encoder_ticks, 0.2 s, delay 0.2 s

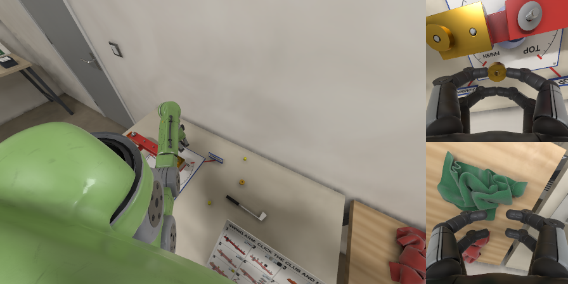R joints 72 -3 82 19 138 123 -43, 227 -644 195, 0 0 -100, -31 95 0, 28, tips 18 -22 130, 18 22 130, -18 22 130, -18 -22 130. L joints 36 -11 70 43 47 -128 -95, 437 449 158, 0 -1 -100, 26 96 -1, 22, tips 19 19 131, 18 -19 131, -18 -6 130, -18 6 130. Torso joints 814. Base. Camera 96 37 853, 52 31 -79, 51 -86 0
2868,2012,2986,2270,3616,3442,1562,28,18,-22,130,18,22,130,-18,22,130,-18,-22,130,2456,1927,2845,2534,2582,586,968,22,19,19,131,18,-19,131,-18,-6,130,-18,6,130,814,0,0,2048

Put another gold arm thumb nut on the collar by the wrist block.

2868,2011,2987,2270,3616,3442,1563,28,18,-22,130,18,23,131,-18,22,131,-18,-22,131,2594,2152,2711,2444,2575,586,742,8,19,8,125,18,-3,123,-18,7,121,-18,-7,122,814,0,0,2048
